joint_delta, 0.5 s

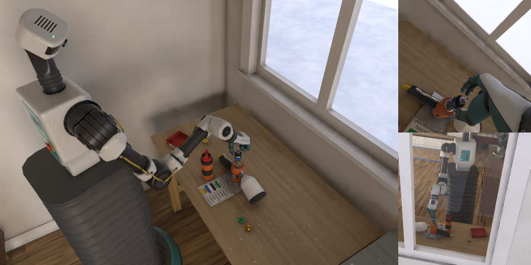R joints 21 6 89 -3 -74 13, 551 -292 216, 0 0 -100, 97 -24 0, 39, tips 15 20 124, 24 74 125, 6 74 125, -10 40 66, -21 39 59. Torso joints 454. Base. Camera -225 -913 1213, 49 56 -66, 72 -69 -5

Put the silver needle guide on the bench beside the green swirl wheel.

R500500500500500500472t500512500i500485500m500485500r500500500l500500500 B500500500
